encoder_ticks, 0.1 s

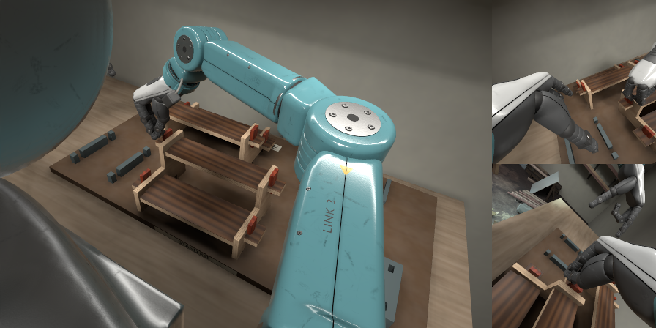R joints 103 -5 -88 70 106 -58 -19, 451 176 166, 0 0 -100, -2 100 0, 0, tips 13 47 122, 21 48 125, 3 46 123. L joints 129 90 -102 118 100 -62 39, 446 340 238, 0 -46 -89, -100 -2 1, 67, tips 15 9 124, 15 -102 125, 6 -43 74. Torso joints 295. Camera 67 -211 547, 69 32 -65, 48 -87 8
3223,1996,1048,2841,3254,1386,1826,0,13,47,122,21,48,125,3,46,123,3513,3077,882,3386,3188,1343,2493,67,15,9,124,15,-102,125,6,-43,74,295

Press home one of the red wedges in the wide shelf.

3229,2024,1008,2963,3219,1444,1925,0,17,63,116,19,37,119,4,44,122,3512,3077,881,3386,3187,1345,2493,67,15,9,124,15,-102,125,6,-43,74,295
